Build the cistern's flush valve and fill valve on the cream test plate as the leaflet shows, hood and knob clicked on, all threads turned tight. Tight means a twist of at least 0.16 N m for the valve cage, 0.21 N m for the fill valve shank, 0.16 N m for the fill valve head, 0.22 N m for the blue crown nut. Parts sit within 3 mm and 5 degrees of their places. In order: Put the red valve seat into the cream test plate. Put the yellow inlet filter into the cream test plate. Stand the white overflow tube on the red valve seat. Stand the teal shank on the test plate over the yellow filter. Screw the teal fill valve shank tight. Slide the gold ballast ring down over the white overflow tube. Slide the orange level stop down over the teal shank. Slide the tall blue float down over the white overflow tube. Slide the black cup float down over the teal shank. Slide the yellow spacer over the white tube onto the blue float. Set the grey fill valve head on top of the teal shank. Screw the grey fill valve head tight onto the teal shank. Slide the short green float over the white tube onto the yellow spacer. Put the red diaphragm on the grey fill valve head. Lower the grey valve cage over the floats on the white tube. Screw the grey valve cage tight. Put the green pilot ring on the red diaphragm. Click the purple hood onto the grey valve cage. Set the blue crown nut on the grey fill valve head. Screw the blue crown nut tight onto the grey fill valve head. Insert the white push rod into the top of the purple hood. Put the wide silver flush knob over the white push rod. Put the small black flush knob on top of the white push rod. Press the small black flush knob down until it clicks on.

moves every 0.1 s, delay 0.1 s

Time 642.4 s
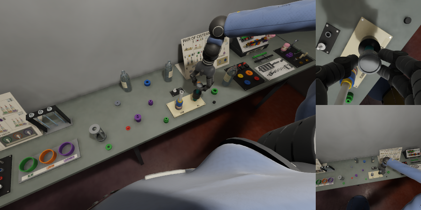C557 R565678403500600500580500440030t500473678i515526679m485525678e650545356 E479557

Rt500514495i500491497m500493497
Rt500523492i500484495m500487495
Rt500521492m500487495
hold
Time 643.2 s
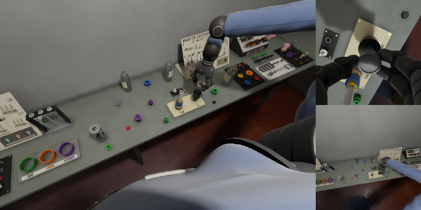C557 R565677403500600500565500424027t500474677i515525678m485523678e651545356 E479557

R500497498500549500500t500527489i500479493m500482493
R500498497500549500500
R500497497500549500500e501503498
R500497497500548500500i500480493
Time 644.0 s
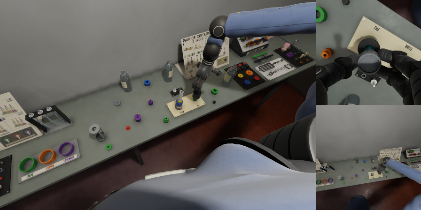C557 R565678403500600501431501428026t500474677i515524678m485522678e652548355 E479557

R498497496500548500500e501502500
R498497496500549500500e502505498
R498497496500549501500e502503499
R497497496500548501500
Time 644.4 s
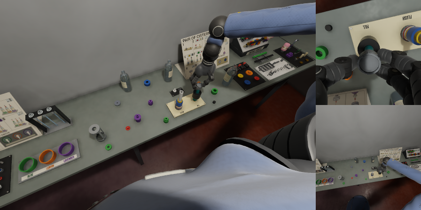C557 R565678403501600501400501492026t500474677i515524678m485522678e651549355 E479557

R497497496500549500500
R497497497500549500500
R496497497500549501500e501503499
R496497497500549501500e501502499
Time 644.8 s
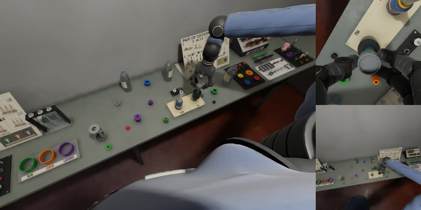C557 R565678402501600501420501561026t500474677i515524678m485522678e652551355 E479557

R496497498500546501500e501502499
R497497499500531500500
Ri500485494m500478493
R501498500500504500500
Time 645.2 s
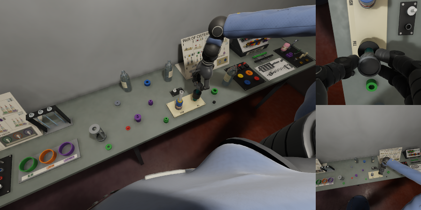C557 R564678402501600500469500595026t500474677i515520678m485526678e652552355 E479557

hold
R501497500t500522492i500490496m500481494
Rt500508497i500496498m500492498
Rt500499500i500501500m500501500
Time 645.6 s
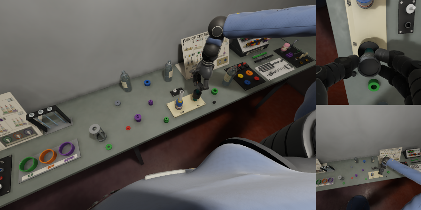C557 R564678402501600500471500596026t500474677i515520678m485526678e652552355 E479557

Rt500498500i500502500m500502500
Rt500498500i500503500m500503500
Rt500497500i500504500m500504500
Rt500493499i500511500m500506500
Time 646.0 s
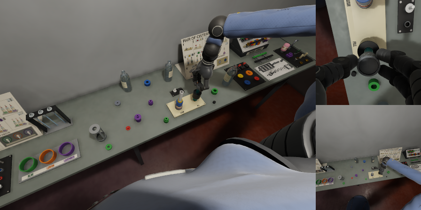C557 R565678402501600500472500596032t500471677i515523678m485528678e652552355 E479557

Ri500512500m500504500
Rt500497500i500507500
Ri500502500
Rt500501500
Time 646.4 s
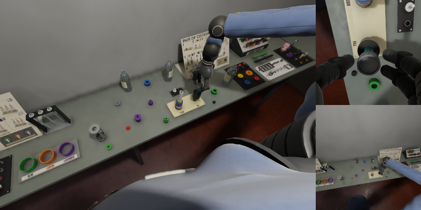C557 R565678402501600500472500596046t500465677i515534678m485533678e652552355 E479557

hold
hold
R499493499t500496500i500503500m500504500
R501487499
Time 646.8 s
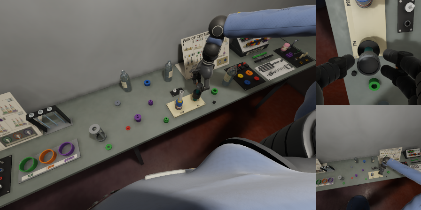C557 R565678402501600500472500596045t500465677i515534678m485533678e652551355 E479557

R507484502i500503500
R514485506
R524495511
R533509515
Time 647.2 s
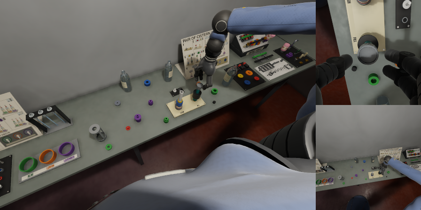C557 R568672404501600500472500596052t500462677i515537678m485537678e655550352 E479557

R539525518
R541535519501500500500e507508492
R541540519e504508495
R540540518
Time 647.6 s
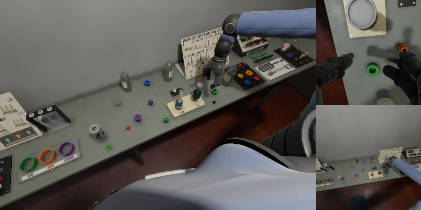C557 R584682412500600499472501596053t500462677i515537678m485537678e658552348 E479557

R536536516
R531531514
R521520509
R513512505
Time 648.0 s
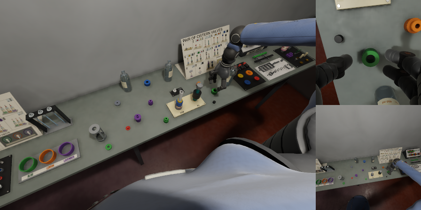C557 R600699420500600499472501596053t500462677i515537678m485537678e658557347 E479557

R506504502
hold
R499498499
hold
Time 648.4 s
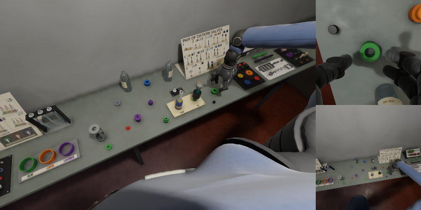C557 R604702422500600500472500596053t500462677i515537678m485537678e659558347 E479557

hold
hold
hold
R498497499
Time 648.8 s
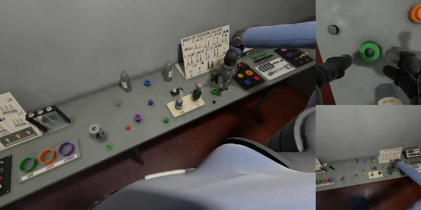C557 R604702422500600500472500596053t500462677i515537678m485537678e659558347 E479557

hold
R499498499
hold
hold
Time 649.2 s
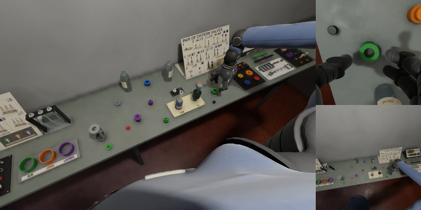C557 R604702422500600500472500596053t500462677i515537678m485537678e659558347 E479557

R500503499
R500508500
R500516500500500501500e492505509
R501522500
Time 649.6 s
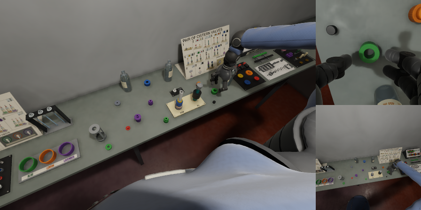C557 R604704422500600500472500596053t500462677i515537678m485537678e658559348 E479557

R501521499500500500500
R500518498
R499511499
R500504498
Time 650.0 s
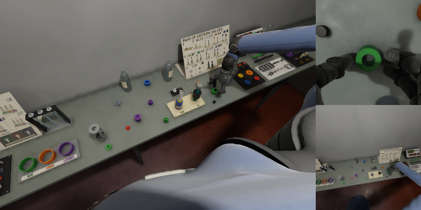C557 R604714423500600500472500596053t500462677i515537678m485537678e655561351 E479557

R500500498
hold
hold
Rt500504500i500496500m500495500
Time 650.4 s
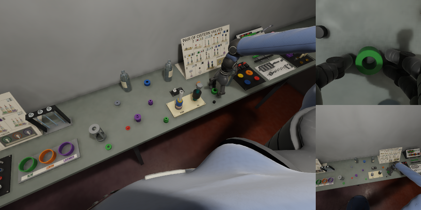C557 R604715422500600500472500596053t500462677i515537678m485537678e654562352 E479557

Rt500505500i500495500m500494500
R499498499t500505500i500495500m500494500
Rt500505500i500495500m500494500
Rt500505500i500495500m500494500
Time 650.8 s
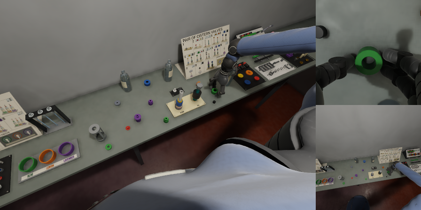C557 R604715422500600500472500596044t500466677i515532678m485532678e654562351 E479557

Rt500505500i500495500m500494500
Rt500502500i500499500m500498500
Rt500505498i500498499m500497498
Rt500506498i500497499m500496498
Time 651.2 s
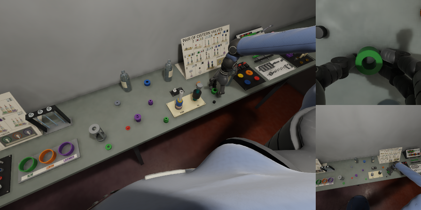C557 R604715423500600500472500596038t500468677i515530678m485528679e654562352 E479557

Rt500507498i500495499m500495498
Rt500506499
R499494499
R499489499
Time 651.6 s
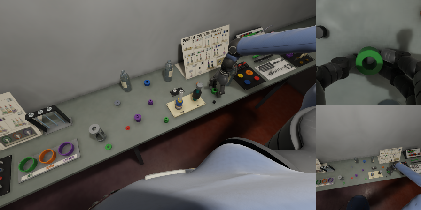C557 R604715423500600500472500596037t500470677i515530678m485528678e654562351 E479557

R500481499
R500474498
R499476498
R499483499
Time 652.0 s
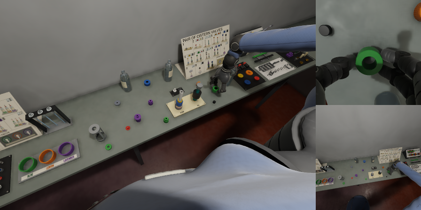C557 R604708422500600500472500596037t500469677i515529678m485528678e657560349 E479557

R499491499
hold
hold
R496493497500498500500
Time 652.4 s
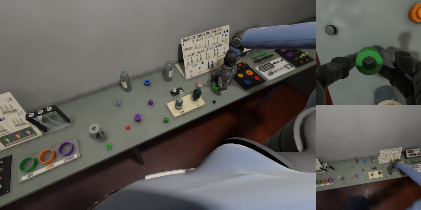C557 R604704423500600500472500596037t500469677i515529678m485528678e658558348 E479557

R492487495500495500500
R485478493500491500500e499491502
R477470490500487500500
R472464488499483500500
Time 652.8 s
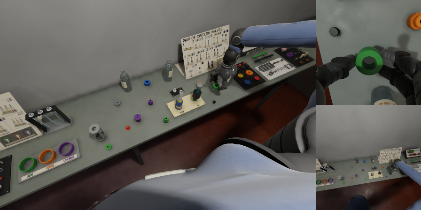C557 R601699421500600500465500594037t500469677i515529678m485528678e658556347 E479557

R468460487499481500500
R468458487499481500500
R468458487499480500500
R468460486499480500500e495488507
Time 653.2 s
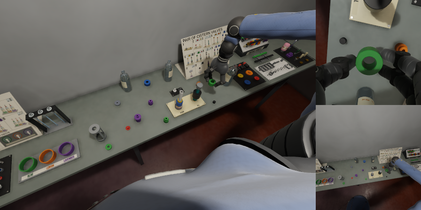C557 R588683416500600500441500581037t500469677i515529678m485528678e659552347 E479557

R467463486499480500500e492488509
R467470487498480500500e491490512
R467478486498481500500e487493514
R467485487499481500500e488494514
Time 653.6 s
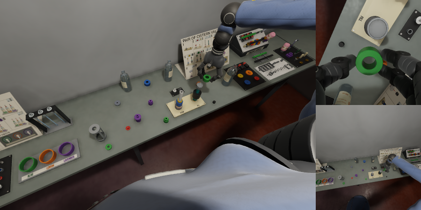C557 R574668411500600499419500559037t500469677i515529678m485528678e656547351 E479557

R468491487499480500500
R468494486499480500500
R468495486499481500500
R468495486499481500500
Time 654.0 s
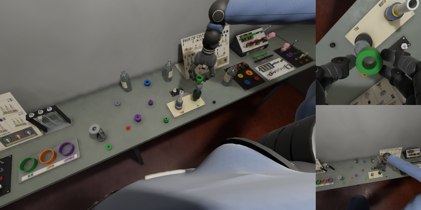C557 R560664405500600498405501532037t500469677i515529678m485528678e650545357 E479557

R469495486499481500500e482497516
R468494486499481501500e480494516
R468494486500481500500e481493516
R471495487500482500500e478491516
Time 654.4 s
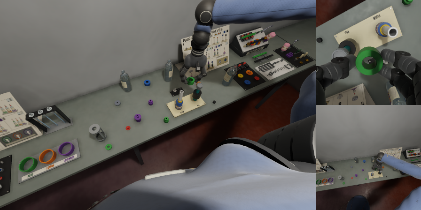C557 R547662399501600497400501503037t500469677i515529678m485528678e641543365 E479557

R475496489499485500500e480487514
R482496492499490500500e485489510
R489497494500494500500
R495498496500497501500
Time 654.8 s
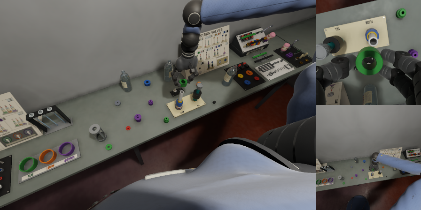C557 R536661395502600497402502481037t500469677i515529678m485528678e632538372 E479557

hold
hold
R499498499
Rt500507498i500494499
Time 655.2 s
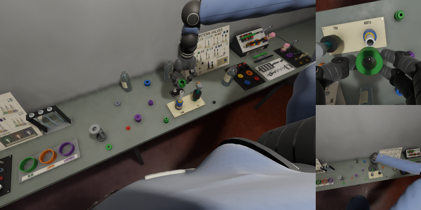C557 R535661394502600497402501478037t500469677i515529678m485528678e631538372 E479557

R499500497t500511497i500491498m500492499
R500503495
R501508492
R501511489m500492498
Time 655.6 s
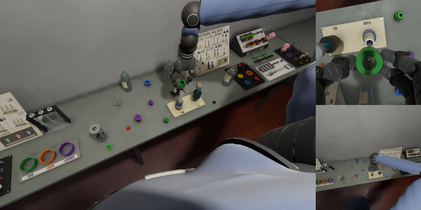C557 R535662394502600497402501478036t500470677i515529678m485528678e631539372 E479557

R501513489
R501512490501499500500
R501508493
R500504495
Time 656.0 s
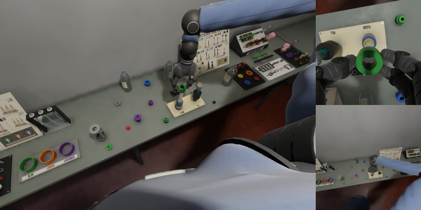C557 R536668390502600497403501477036t500470677i515529678m485528679e632542372 E479557

hold
hold
hold
R500499499
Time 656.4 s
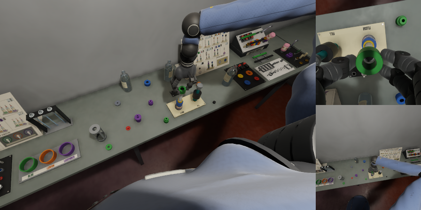C557 R536669389502600497403501477036t500470677i515529678m485528679e632543372 E479557

R500501498501501501500
R500503498
R500506498501500501500
R500513499e500504500
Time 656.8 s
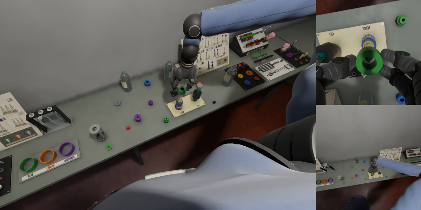C557 R536670389501600498402500478036t500470677i515529678m485528679e633543371 E479557

R499521499
R499528499
R500532499
R501531498
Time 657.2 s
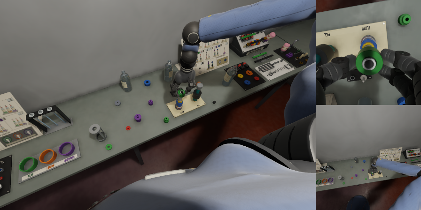C557 R536679389500600498403500478036t500470677i515529678m485528679e631547372 E479557

R500525498
R499515498
R499507498
hold
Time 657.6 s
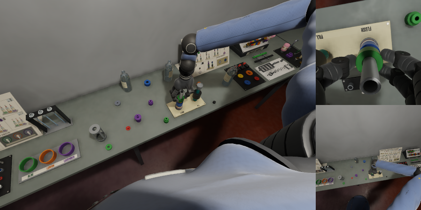C557 R536691389500600498403500478036t500470677i515529678m485528679e629553373 E479557

hold
hold
Rt500508497i500493498m500494498
Rt500503499i500498499m500498499
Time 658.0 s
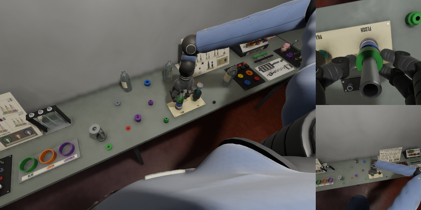C557 R536691389500600499403500478036t500470677i515529678m485527679e629554373 E479557

Rt500499500i500501500m500501500
Rt500498500i500502500m500502500
Rt500497500i500503500m500503500
Rt500496500i500504500m500504500
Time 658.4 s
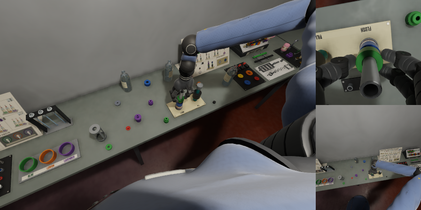C557 R536691389500600499403500478039t500468677i515531678m485529679e629554373 E479557

Rt500494500i500506500m500508500
hold
Rm500504500
hold
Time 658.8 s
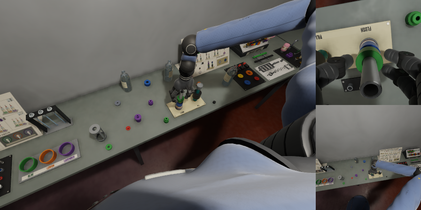C557 R536691389500600499403500478051t500462677i515536678m485536679e629554373 E479557

hold
hold
R499493498e500494500
R499485498e502490499
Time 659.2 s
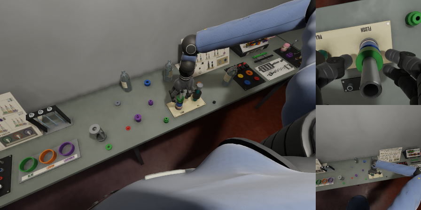C557 R536691389500600499403500478053t500461677i515537678m485537679e629554373 E479557

R499473499
R499464499
R499459499
R499461498
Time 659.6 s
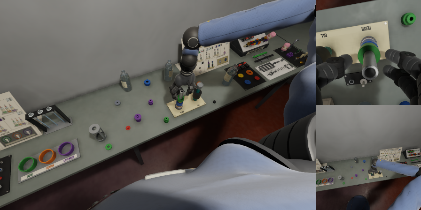C557 R536680389500600499403500478053t500461677i515537678m485537679e631547372 E479557

R499470499
R499481499e502491498
R499491499
hold
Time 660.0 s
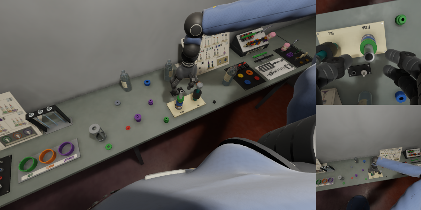C557 R536668389500600499402500478053t500461677i515537678m485537679e634542370 E479557

hold
hold
hold
hold
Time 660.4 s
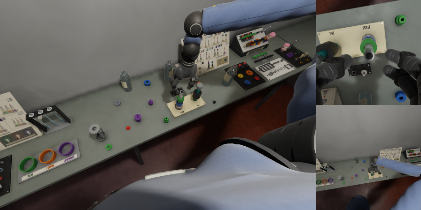C557 R536668389500600499403500478053t500461677i515537678m485537679e634541370 E479557

hold
hold
R500499498
hold
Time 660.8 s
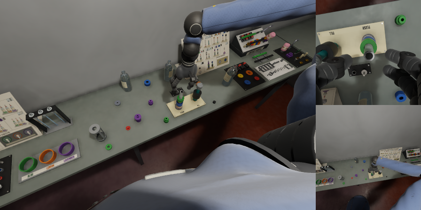C557 R536668389500600499403500478053t500461677i515537678m485537679e634541370 E479557

hold
hold
Rt500497501i500502501m500503501
Rt500484504i500515503m500515503
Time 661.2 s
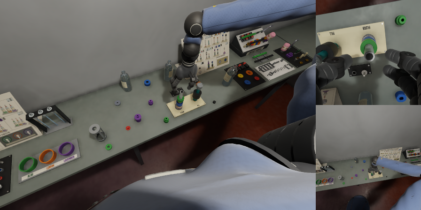C557 R536668389500600499403500478053t500461677i515537678m485537679e634542370 E479557

Rt500470504i500531503m500534503
Rt500459500i500545499m500539500
Rt500466497i500533497m500536496
Ri500522496m500522496
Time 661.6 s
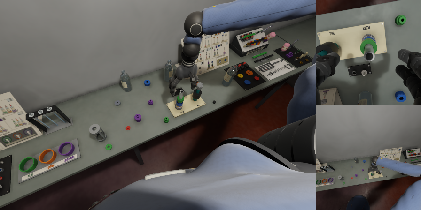C557 R536668389500600499403500478115t500431681i515568682m485568682e634542370 E479557

Rt500488497
Rt500493498
Rt500497499
R497498498t500509500i500492500m500492500
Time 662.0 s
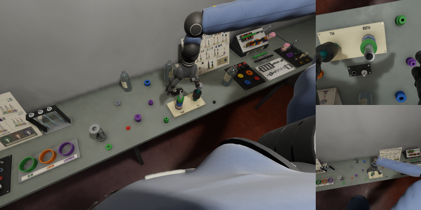C557 R536668389500600499403500478152t500408677i515590678m485590678e634542370 E479557

R494499496t500513500i500488500m500488500
R489500494t500511499i500489499m500490499
R483501491500501500500t500508499i500490499m500490499
R478501489t500507500i500489500m500489500
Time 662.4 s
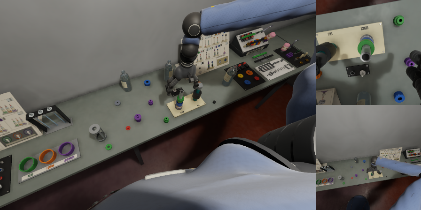C557 R534668388500600499403500478136t500420677i515578678m485578679e631542372 E479557

R474502487t500506500i500488500m500488500e480500513
R473502486500501500500t500506500i500488500m500488500
R472503486t500507500i500488500m500489500
R472505486500501500500t500508500i500488500m500488500
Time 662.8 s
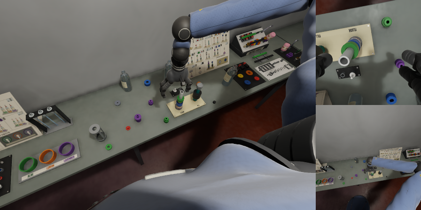C557 R524669383500600499402500479114t500428677i515564678m485564678e622542378 E479557

R473506487t500508500i500488500m500488500
R473508487t500509500i500488497m500488499
R474510487501501500500t500509500i500488492m500488493e474507512
R474512487t500510500i500487485m500488487e474508511
